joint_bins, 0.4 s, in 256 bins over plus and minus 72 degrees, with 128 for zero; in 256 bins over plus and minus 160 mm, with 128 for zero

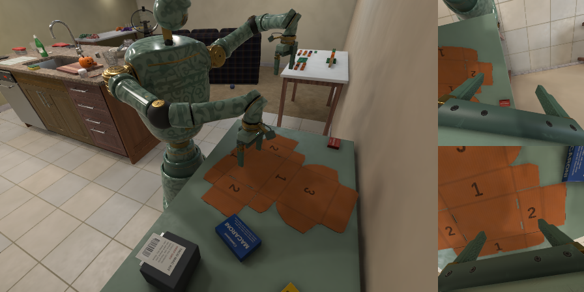R joints 92 2 -82 62 118 -115 -92, 564 5 136, 0 0 -100, 16 -99 0, 110. L joints 21 109 2 111 153 -119 60, 361 460 307, 0 0 -100, 1 100 0, 110. Torso joints 288. Base. Camera 960 -458 638, -62 50 -60, 65 76 -5

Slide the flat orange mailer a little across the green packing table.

128 128 128 128 128 128 128 255 138 117 112 126 121 128 105 255 128 128 128 128
